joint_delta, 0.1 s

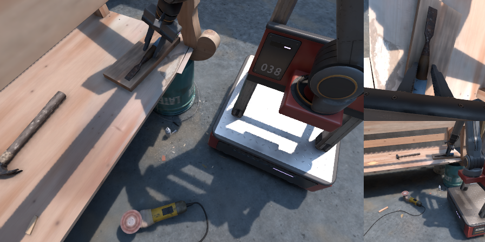R joints 93 20 120 24 17 -114, 185 -598 448, 10 -41 -91, -4 -91 41, 36. Torso joints 132. Camera 687 -200 991, -43 -23 -87, -45 89 -1

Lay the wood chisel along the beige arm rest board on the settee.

R500498501498501502507
